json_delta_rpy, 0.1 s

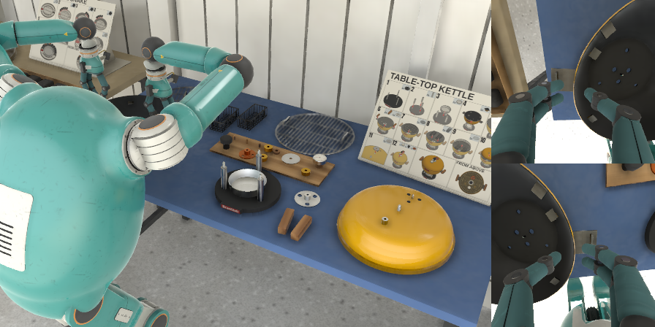R 428 57 148, -1 -1 -100, -7 -100 2, 30, tips 0 -27 145, 12 21 146, -12 21 146. L 452 352 149, 1 0 -100, -7 -100 0, 31, tips 0 26 146, 12 -22 147, -12 -22 147. Base. Camera -687 -913 987, 71 42 -57, 51 -86 -1

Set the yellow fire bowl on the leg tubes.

{"right": {"position": {"x": 0.6, "y": 0.7, "z": 0.2}, "grip": 0.14, "thumb": {"thumb_x": 0.0, "thumb_y": 7.0, "thumb_z": -2.2}, "index": {"index_x": 0.0, "index_y": -5.3, "index_z": -1.2}, "middle": {"middle_x": 0.0, "middle_y": -4.5, "middle_z": -1.2}}, "left": {"grip": 0.19, "thumb": {"thumb_x": 0.0, "thumb_y": 5.0, "thumb_z": 3.8}, "index": {"index_x": 0.0, "index_y": -9.0, "index_z": 1.8}, "middle": {"middle_x": 0.0, "middle_y": -9.0, "middle_z": 1.8}}}
